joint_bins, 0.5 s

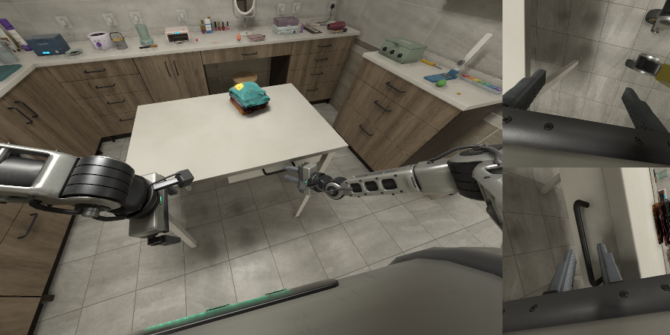R joints 52 55 -111 83 -87 -26 -96, 485 -248 783, 75 46 -47, 51 4 86, 31. L joints 106 43 -126 138 -114 61 13, 311 138 950, 18 -8 -98, -98 -5 -18, 110. Torso joints 478. Base. Head -12 52. Camera 113 -16 1344, 60 -13 -79, -21 -98 0

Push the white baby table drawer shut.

129 161 127 164 128 131 117 144 128 128 128 128 128 128 128 255 128 128 128 128 128 128
